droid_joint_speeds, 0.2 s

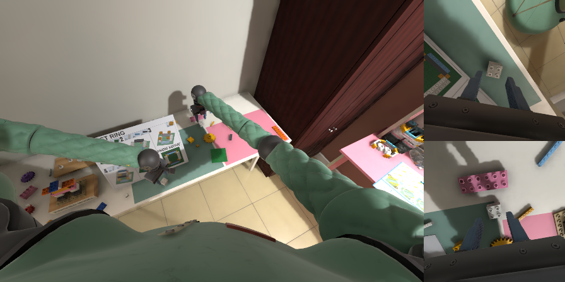R joints 48 0 -58 62 -142 91 16, 845 146 66, 0 -1 -100, 53 -85 1, 45. L joints 70 63 -122 131 -135 62 -29, 413 295 65, 0 0 -100, -93 37 0, 45. Torso joints 859. Base. Head 5 55. Camera 136 14 846, 56 5 -82, 9 -100 0

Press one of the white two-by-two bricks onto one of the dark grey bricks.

[0.00, 0.00, 0.00, 0.00, 0.00, 0.00, 0.00, 0.59, 0.00, 0.00, 0.00, 0.00, 0.00, 0.00, 0.00, 0.59, 0.000, 0.000, 0.000, 0.00, 0.00, 0.00]
